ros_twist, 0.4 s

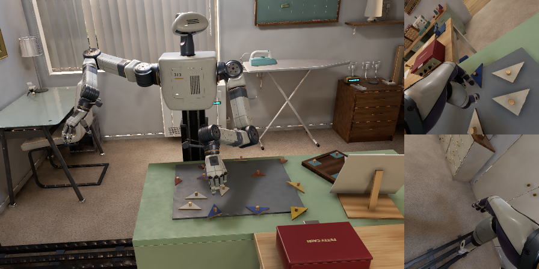R 320 -519 1021, 0 0 -100, 77 -64 0, 96, tips 15 -12 123, 21 106 124, 4 106 125, -13 107 122, -28 104 102. L 618 122 923, 0 1 -100, -98 -22 -1, 12, tips 15 -27 125, 15 -66 126, 6 -44 74, -10 -41 66, -22 -39 59. Base. Camera 1745 164 1684, -91 -6 -42, -4 100 -4

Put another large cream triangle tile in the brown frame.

right_twist: {linear: {x: 0.000, y: 0.000, z: 0.000}, angular: {x: 0.00, y: 0.00, z: 0.00}}
right_gripper: {position: 0.096}
right_thumb: {thumb_x: 0.000, thumb_y: 0.000, thumb_z: 0.000}
right_index: {index_x: 0.000, index_y: 0.000, index_z: 0.000}
right_middle: {middle_x: 0.000, middle_y: 0.000, middle_z: 0.000}
right_ring: {ring_x: 0.000, ring_y: 0.000, ring_z: 0.000}
right_little: {little_x: 0.000, little_y: 0.000, little_z: 0.000}
left_twist: {linear: {x: 0.058, y: -0.168, z: -0.025}, angular: {x: 0.01, y: 0.01, z: -0.03}}
left_gripper: {position: 0.012}
left_thumb: {thumb_x: 0.000, thumb_y: 0.000, thumb_z: 0.000}
left_index: {index_x: 0.000, index_y: 0.000, index_z: 0.000}
left_middle: {middle_x: 0.000, middle_y: 0.000, middle_z: 0.000}
left_ring: {ring_x: 0.000, ring_y: 0.000, ring_z: 0.000}
left_little: {little_x: 0.000, little_y: 0.000, little_z: 0.000}
cmd_vel: {linear: {x: 0.000, y: 0.000}, angular: {z: 0.000}}
